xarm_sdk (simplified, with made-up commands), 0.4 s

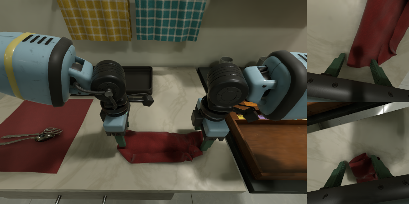R 448 -152 826, 0 -1 -100, -100 1 0, 64. L 462 97 824, -1 0 -100, -100 1 1, 63. Base. Head 0 45. Camera 228 0 1202, 71 0 -71, 0 -100 0
right.set_servo_cartesian([448.2, -152.3, 826.1, 180.0, -0.6, -90.5])
right.set_gripper_position(492)
left.set_servo_cartesian([461.8, 96.8, 824.0, 179.4, 0.0, -90.3])
left.set_gripper_position(485)
base.move(0.0, 0.0, 0.0)
head.move(0.1, 44.9)

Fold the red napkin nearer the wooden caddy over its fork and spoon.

right.set_servo_cartesian([446.6, -150.9, 815.0, 180.0, -0.6, -90.6])
left.set_servo_cartesian([462.5, 97.0, 813.7, 179.5, 0.0, -90.4])
left.set_gripper_position(462)
base.move(0.0, -0.1, 0.0)
